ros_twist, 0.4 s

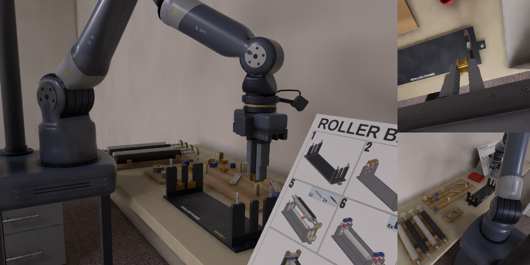R 343 -436 139, -1 1 -100, -1 -100 -1, 16. Base. Camera -94 -979 337, 48 86 -17, 87 -49 0

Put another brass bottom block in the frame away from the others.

twist: {linear: {x: -0.009, y: -0.035, z: -0.036}, angular: {x: 0.01, y: -0.02, z: 0.02}}
gripper: {position: 0.008}
cmd_vel: {linear: {x: 0.000, y: 0.000}, angular: {z: 0.000}}
